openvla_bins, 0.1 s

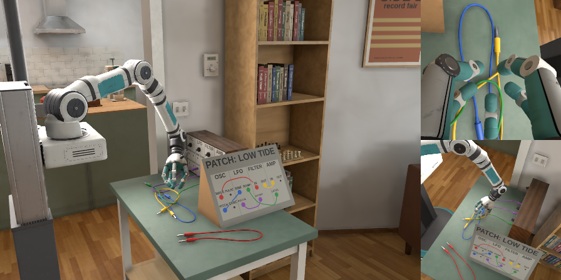R -161 207 1631, 2 89 -46, -93 18 32, 38, tips 0 -27 147, 26 -8 147, 16 22 147, -16 22 146, -26 -8 146. Base. Camera 735, -1 -96 -27

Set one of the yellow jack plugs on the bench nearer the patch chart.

125 129 125 128 141 134 61 128 128 128 128 128 128 128 128 128 128 128 128 128 128 128 128 128 128
